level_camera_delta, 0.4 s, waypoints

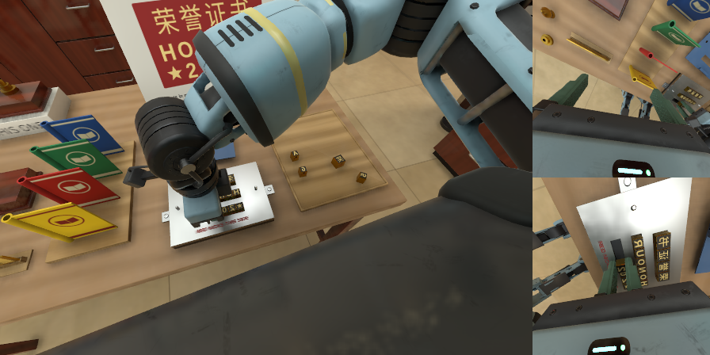R -104 382 160, -1 100 1, -28 -1 96, 15. L -437 194 105, 0 100 0, 85 0 53, 110. Base. Head -20 58. Camera 427, 0 85 53, 100 0 0

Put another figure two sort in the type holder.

R500510500500499499495 E500500
